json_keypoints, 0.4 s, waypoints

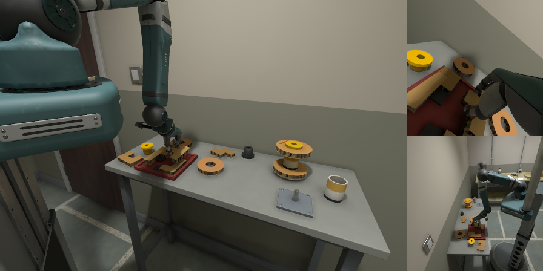R 357 283 72, 1 14 -99, 83 55 9, 17, tips 15 25 124, 15 70 126, 6 43 68. Base. Camera 113 -414 439, 45 81 -38, 87 -49 -1
{"arm": {"points": [355.1, 266.3, 190.7, 341.3, 273.2, 70.3, 372.0, 293.3, 73.6], "thumb": [15.1, 25.0, 124.3], "index": [14.9, 70.1, 125.7], "middle": [6.2, 43.4, 67.7]}, "base": [0.0, 0.0, 0.000]}

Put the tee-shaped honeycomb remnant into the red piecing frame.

{"arm": {"points": [342.9, 293.1, 177.0, 325.3, 298.4, 57.9, 343.7, 311.6, 57.9], "thumb": [15.2, 29.4, 123.4], "index": [15.4, 65.3, 125.0], "middle": [6.2, 43.4, 67.6]}, "base": [-0.2, 0.0, 0.000]}
